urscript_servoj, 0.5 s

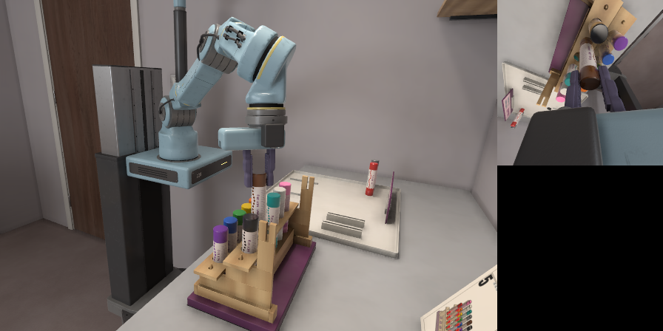R joints 31 56 -24 50 -3 84 -24, 595 -445 218, 8 -7 -99, -76 -64 -2, 25. Torso joints 591. Base. Camera 768 -894 382, -40 87 -28, 90 43 4
servoj([0.5337, 0.9841, -0.4233, 0.8753, -0.0490, 1.4679, -0.4204])
rq_move(167)
set_torso([0.591])
set_base([0.000, 0.000, 0.0000])

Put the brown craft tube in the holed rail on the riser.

servoj([0.5127, 0.9832, -0.4536, 0.9223, -0.0066, 1.4293, -0.4185])
rq_move(255)
set_base([0.000, 0.000, -0.0001])
